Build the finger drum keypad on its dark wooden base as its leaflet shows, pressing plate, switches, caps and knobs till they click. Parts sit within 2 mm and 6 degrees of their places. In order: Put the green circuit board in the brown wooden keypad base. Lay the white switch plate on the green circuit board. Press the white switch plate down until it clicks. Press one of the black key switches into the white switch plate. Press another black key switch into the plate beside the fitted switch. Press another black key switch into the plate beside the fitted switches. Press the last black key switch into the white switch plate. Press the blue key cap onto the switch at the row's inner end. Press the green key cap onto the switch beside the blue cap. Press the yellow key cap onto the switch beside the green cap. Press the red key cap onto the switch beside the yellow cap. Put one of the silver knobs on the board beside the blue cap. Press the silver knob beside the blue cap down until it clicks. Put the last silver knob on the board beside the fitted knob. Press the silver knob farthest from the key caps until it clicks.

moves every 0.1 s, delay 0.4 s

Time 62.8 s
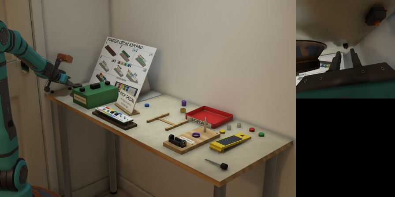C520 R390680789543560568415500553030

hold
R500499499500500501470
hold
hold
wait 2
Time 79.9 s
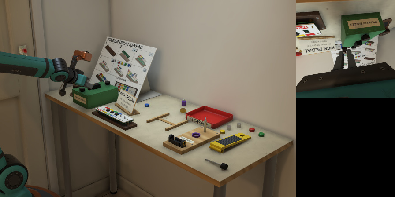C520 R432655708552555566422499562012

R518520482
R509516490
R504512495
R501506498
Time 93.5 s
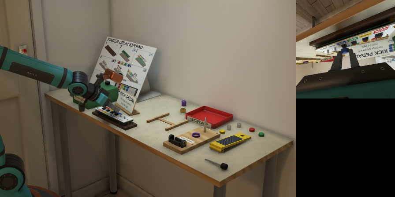C520 R463671674565566537451500587022

hold
hold
R500502499
R500504500
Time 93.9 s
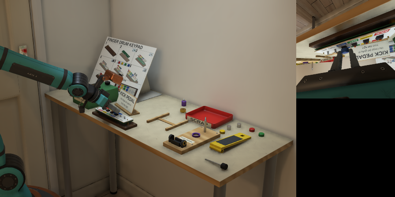C520 R463672675566566537451500587022

R501506500
R500507500
hold
hold
R500505500
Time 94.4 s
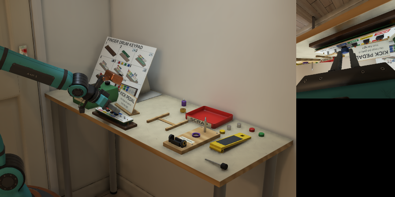C520 R464672675566565537451500587022

R500502499
R499500499
R499497499
hold
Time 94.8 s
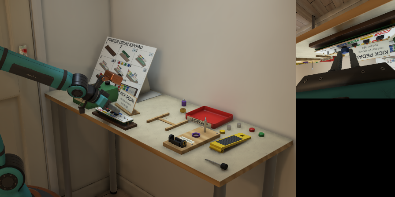C520 R464672675567565537451500587022

hold
hold
R499497499500500500510
R499497499500500500507
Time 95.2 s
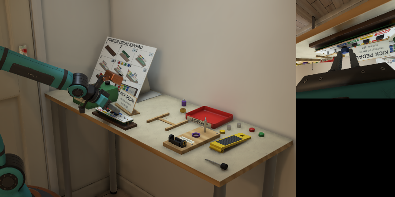C520 R464672675566566537451500587022

hold
hold
hold
hold
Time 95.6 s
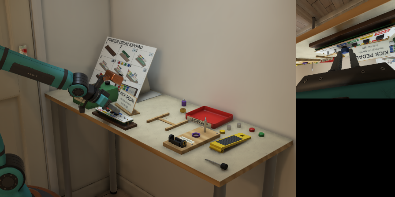C520 R464672675565566537451500587031

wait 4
R501493498
R504486498
R513478496
R524475493
R540476489
R552479486500501500500
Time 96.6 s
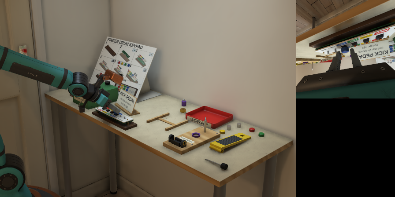C520 R464671674565566537451500587029

R560484484
R562488484
R562491483500502499500
R562493483
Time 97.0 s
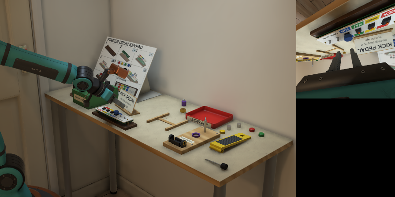C520 R474663672565566537451500587029

R562495483500502500500
R562496483
R562496483500502500500
R562497484500502499500
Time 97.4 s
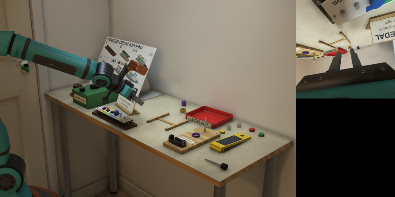C520 R496659666566566536452500588029

R562497484500502499500
R562498484500502499500
R561498483
R561498484500502499500
